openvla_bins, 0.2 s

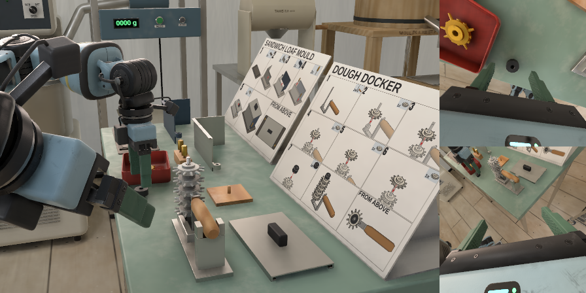R -127 53 455, 26 38 89, 93 16 -34, 110. L -168 60 1001, 1 95 33, 43 29 -86, 69. Camera 434, -1 -94 -33

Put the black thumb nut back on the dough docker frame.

128 128 128 128 128 128 255 128 130 129 128 126 128 161
